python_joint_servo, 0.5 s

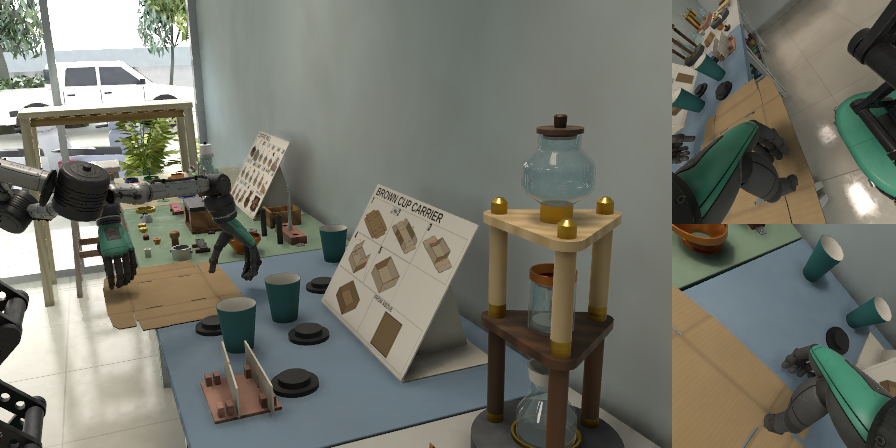R joints 73 13 -73 50 59 -70 27, 616 -77 54, -36 -6 -93, 92 16 -36, 72, tips 15 4 125, 21 91 126, 4 91 125, -13 91 121, -28 92 108. L joints 20 29 -39 117 46 -86 -30, 345 51 35, -4 20 -98, -16 97 21, 31, tips 15 -24 124, 21 -70 125, 4 -70 125, -12 -70 122, -28 -72 109. Torso joints 266. Base. Camera 337 -1595 557, 34 91 -25, 93 -36 -4
right.servo_j([1.268, 0.234, -1.272, 0.879, 1.025, -1.216, 0.464])
right.gripper.move(0.072)
right.move_thumb(0.015, 0.004, 0.125)
right.move_index(0.021, 0.091, 0.126)
right.move_middle(0.004, 0.091, 0.125)
right.move_ring(-0.013, 0.091, 0.121)
right.move_little(-0.028, 0.092, 0.108)
left.servo_j([0.347, 0.499, -0.686, 2.045, 0.803, -1.497, -0.530])
left.gripper.move(0.031)
left.move_thumb(0.015, -0.024, 0.124)
left.move_index(0.021, -0.070, 0.125)
left.move_middle(0.004, -0.070, 0.125)
left.move_ring(-0.012, -0.070, 0.122)
left.move_little(-0.028, -0.072, 0.109)
torso.move(0.266)
base.move(0.000, 0.000, 0.000)

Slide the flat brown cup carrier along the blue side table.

right.servo_j([1.244, 0.195, -1.274, 0.815, 1.033, -1.205, 0.413])
right.gripper.move(0.073)
right.move_middle(0.004, 0.090, 0.125)
right.move_little(-0.028, 0.093, 0.108)
left.servo_j([0.292, 0.505, -0.715, 2.019, 0.746, -1.411, -0.534])
left.move_thumb(0.015, -0.024, 0.125)
left.move_middle(0.004, -0.069, 0.125)
